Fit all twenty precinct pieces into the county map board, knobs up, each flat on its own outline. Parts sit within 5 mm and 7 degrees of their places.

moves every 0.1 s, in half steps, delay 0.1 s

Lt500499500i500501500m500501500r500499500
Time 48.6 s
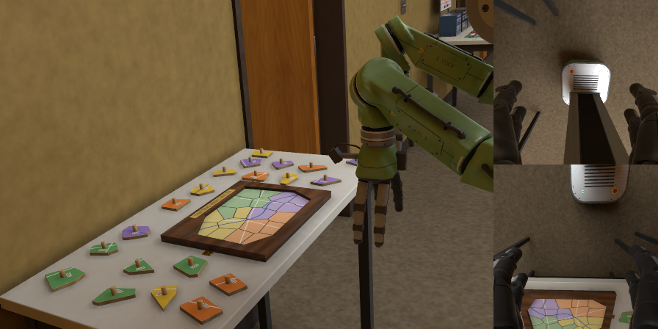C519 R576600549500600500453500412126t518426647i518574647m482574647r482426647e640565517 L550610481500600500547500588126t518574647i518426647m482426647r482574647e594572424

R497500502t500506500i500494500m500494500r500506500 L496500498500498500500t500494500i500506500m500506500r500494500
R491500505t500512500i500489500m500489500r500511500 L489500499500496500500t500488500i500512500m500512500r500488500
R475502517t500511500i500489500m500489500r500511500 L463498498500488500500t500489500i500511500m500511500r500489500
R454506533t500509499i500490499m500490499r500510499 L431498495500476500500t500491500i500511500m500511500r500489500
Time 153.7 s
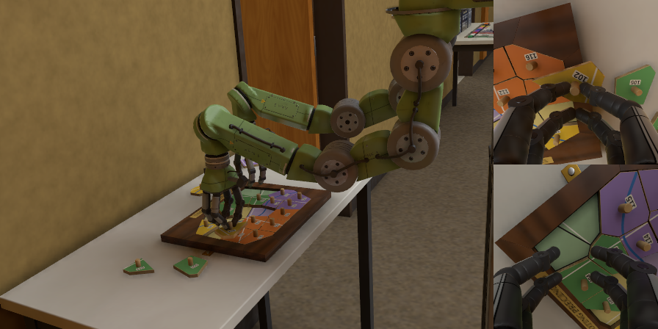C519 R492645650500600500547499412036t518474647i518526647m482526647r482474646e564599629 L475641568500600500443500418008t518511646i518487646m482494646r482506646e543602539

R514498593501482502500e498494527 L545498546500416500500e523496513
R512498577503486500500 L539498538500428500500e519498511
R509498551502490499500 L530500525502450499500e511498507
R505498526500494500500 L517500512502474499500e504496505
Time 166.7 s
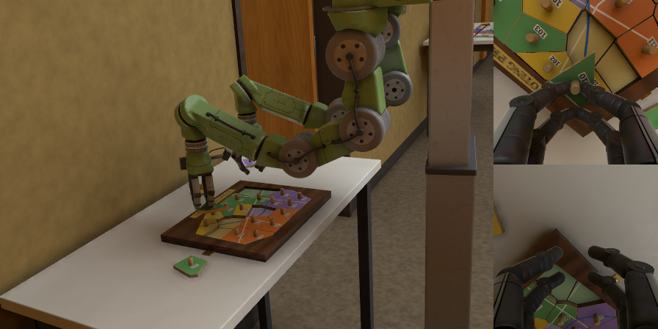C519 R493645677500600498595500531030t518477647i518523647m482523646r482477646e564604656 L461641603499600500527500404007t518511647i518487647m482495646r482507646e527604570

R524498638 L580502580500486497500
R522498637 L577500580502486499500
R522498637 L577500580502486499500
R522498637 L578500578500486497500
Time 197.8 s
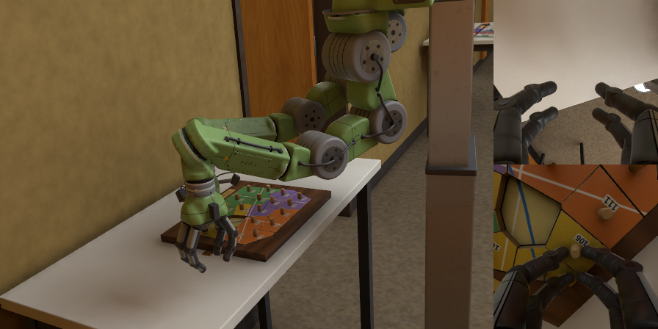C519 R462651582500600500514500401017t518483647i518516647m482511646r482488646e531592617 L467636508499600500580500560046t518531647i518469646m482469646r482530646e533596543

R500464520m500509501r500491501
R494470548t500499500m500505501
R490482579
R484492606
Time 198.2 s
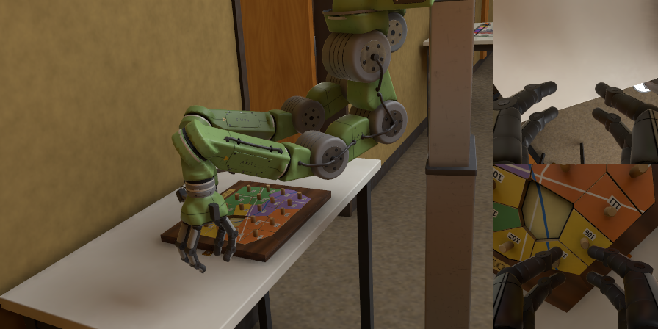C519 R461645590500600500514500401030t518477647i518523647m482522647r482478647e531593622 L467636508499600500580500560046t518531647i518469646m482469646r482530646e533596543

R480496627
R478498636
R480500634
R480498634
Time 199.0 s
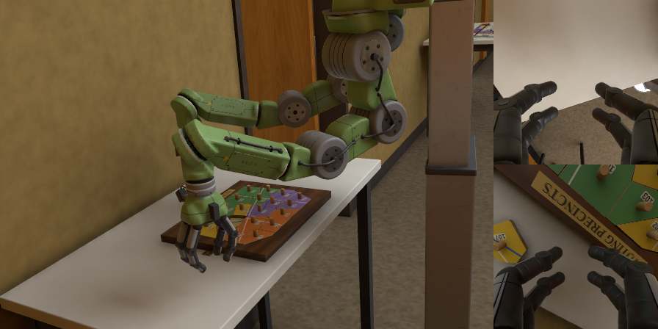C519 R449645647501600499515499401030t518477647i518523647m482523647r482477647e525591649 L467636508499600500580500560046t518531647i518469646m482469646r482530646e533596543

R484506613
R488510583
R494514551
R498516524
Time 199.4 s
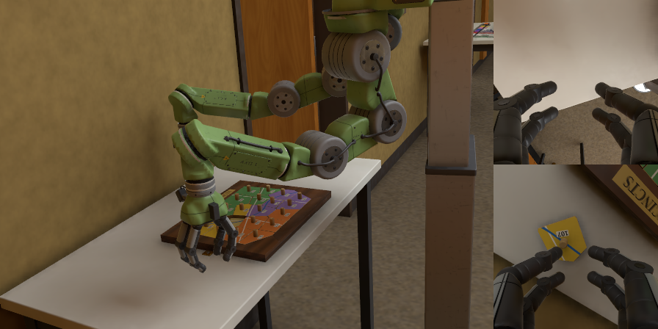C519 R445647669501600499515499401030t518477647i518523647m482523647r482477647e521586659 L467636508499600500580500560046t518531647i518469646m482469646r482530646e533596543

R502512506
hold
R502500499
hold
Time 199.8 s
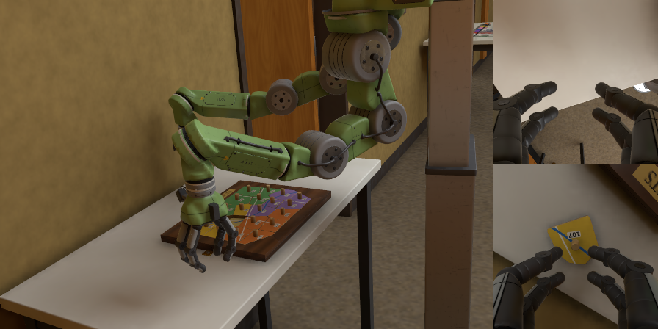C519 R445649670501600500514500401030t518477647i518523647m482523647r482477647e521587659 L467636508499600500580500560046t518531647i518469646m482469646r482530646e533596543

hold
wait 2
R504498499
hold
R506498501
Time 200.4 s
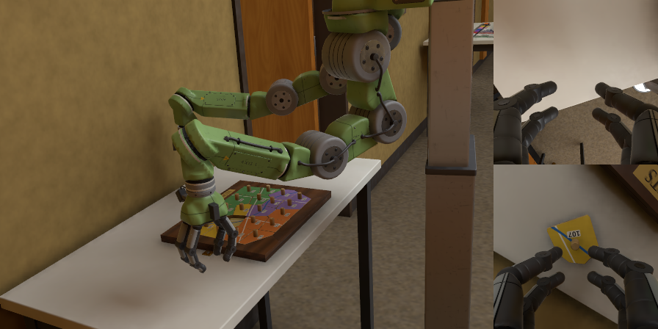C519 R445649670500600500514500401030t518477647i518523647m482523647r482477647e521587659 L467636508499600500580500560046t518531647i518469646m482469646r482530646e533596543

hold
hold
hold
R503510500t500505500i500494500m500495500r500505500
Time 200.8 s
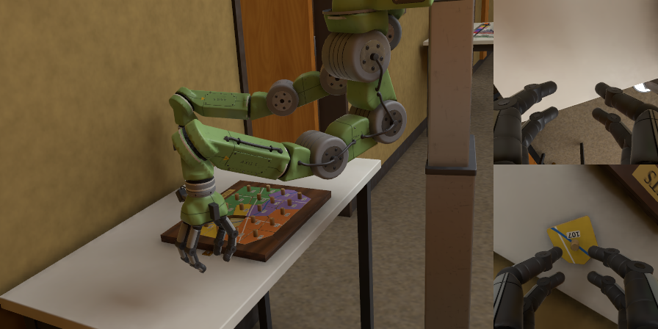C519 R445649670500600500514500401030t518477647i518523647m482523647r482477647e522587659 L467636508499600500580500560046t518531647i518469646m482469646r482530646e533596543

R503520500
R503524500t500505500i500494500m500494500r500505500
R504524502t500505500i500494500m500494500r500505500
R504516502t500505500i500494500m500494500r500505500
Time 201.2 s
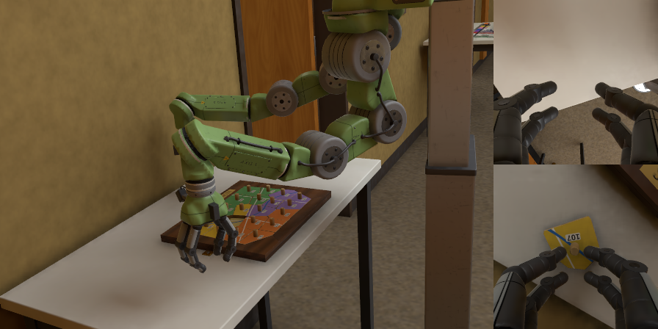C519 R445654670501600500514500401017t518483647i518516647m482516647r482483647e521588659 L467636508499600500580500560046t518531647i518469646m482469646r482530646e533596543

R504508502t500505500i500494500m500494500r500506500
Rt500505500i500494500m500494500r500506500
Rt500501500i500499500m500494500r500506500
Ri500499499m500494500r500506500
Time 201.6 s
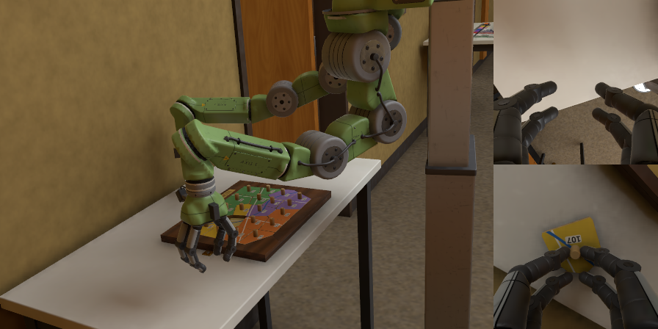C519 R445656670501600500514500401009t518487647i518512648m482509647r482490647e521588659 L467636508499600500580500560046t518531647i518469646m482469646r482530646e533596543

Rm500495500r500506500
Rt500505498i500493497m500496498r500504498
Rt500508497i500488495m500492495r500508495
Rt500509497i500487496m500491495r500509495
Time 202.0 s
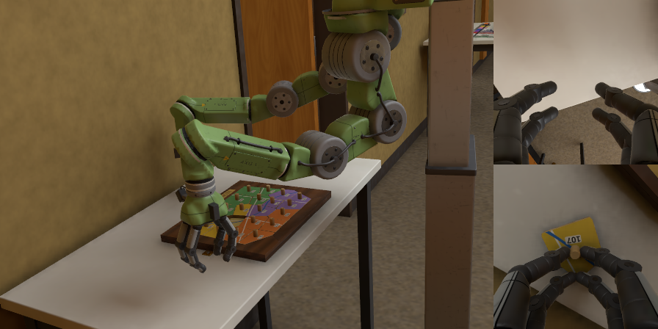C519 R445656670501600500514500401008t518488647i518512647m482506646r482493646e521588659 L467636508499600500580500560046t518531647i518469646m482469646r482530646e533596543

Ri500488496r500508496
hold
R503494500i500488495
R503486500
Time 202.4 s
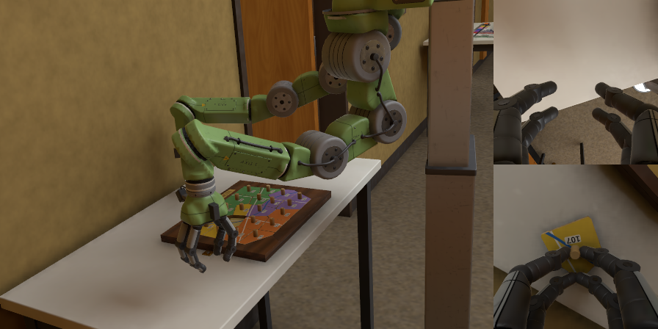C519 R445655670500600500514500401007t518488647i518511647m482506646r482494646e521588659 L467636508499600500580500560046t518531647i518469646m482469646r482530646e533596543

R504464499
R505446496500502500500
R509440483500506500500
R516448462500512500500
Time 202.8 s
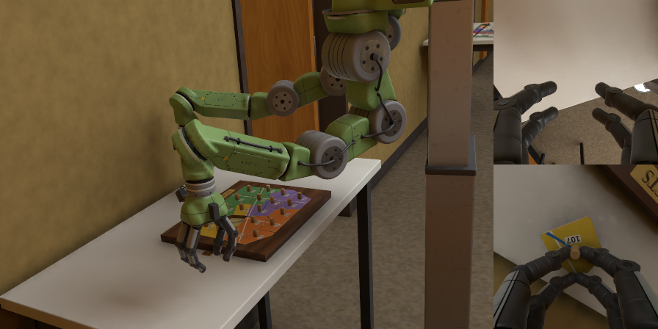C519 R446646669500600500512500401007t518488647i518511647m482506646r482494646e522588658 L467636508499600500580500560046t518531647i518469646m482469646r482530646e533596543

R527468434500522500500
R536488409502532499500
R541496393500538497500
R542498384499540498500
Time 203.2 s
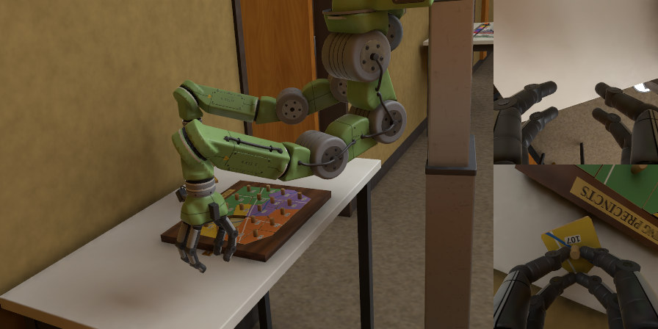C519 R453641650500600501490500400007t518488647i518511647m482506646r482494646e529594649 L467636508499600500580500560046t518531647i518469646m482469646r482530646e533596543

R543500383499540498500
R545500385499540498500
R545500385499538498500
R543500383499538498500
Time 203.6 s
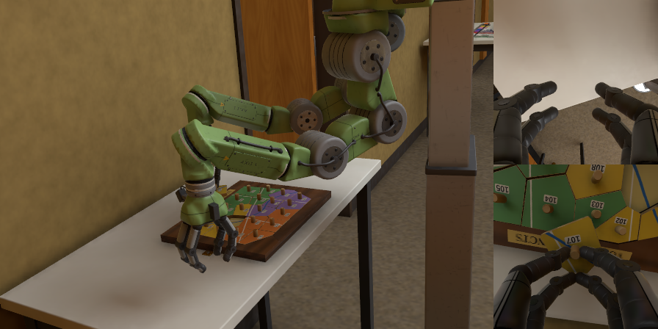C519 R462641624500600500461500408007t518488647i518511647m482506646r482494646e535600637 L467636508499600500580500560046t518531647i518469646m482469646r482530646e532596543

R542504391500538500500
R539512404500534500500
R531522428497524500500
R520528457497514500500
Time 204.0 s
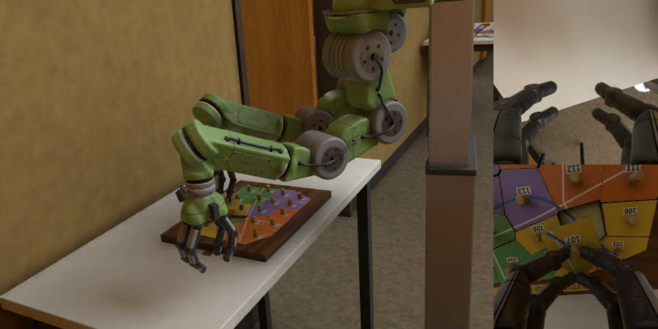C519 R470644604500600501440501420007t518488647i518511647m482506646r482494646e540603629 L467636508499600500580500560046t518531647i518469646m482469646r482530646e532596543

R510526480
R504518495498502501500
R503510500
hold
